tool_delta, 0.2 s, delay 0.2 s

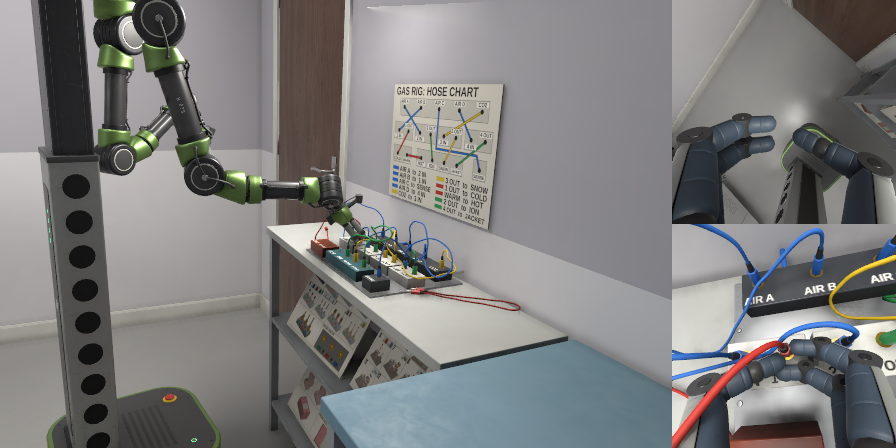R 85 438 1569, 54 79 28, 38 7 -92, 0, tips 0 -7 127, 12 13 132, -12 -2 126. L -498 276 1943, -9 94 33, 86 24 -44, 16, tips 0 17 130, 12 -16 131, -12 -16 130. Base. Camera 1334, 1 24 97, 100 -3 0

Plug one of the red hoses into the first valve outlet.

R494500503500499500500t500519485i500477486m500493495 L500501500500500500501t500500500i500501500m500501500 B500500500
